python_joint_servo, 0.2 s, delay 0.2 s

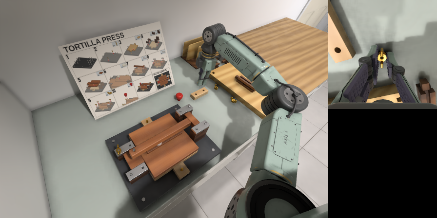R joints 50 99 -81 70 95 -101 -70, 822 -154 900, 0 0 -100, 100 2 0, 14. Torso joints 596. Base. Camera 261 218 1444, 60 -19 -78, -26 -96 3
arm.servo_j([0.873, 1.719, -1.417, 1.226, 1.660, -1.768, -1.216])
arm.gripper.move(0.014)
torso.move(0.596)
base.move(0.000, 0.000, 0.000)

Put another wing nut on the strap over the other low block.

arm.servo_j([0.871, 1.725, -1.412, 1.222, 1.662, -1.774, -1.217])
arm.gripper.move(0.000)
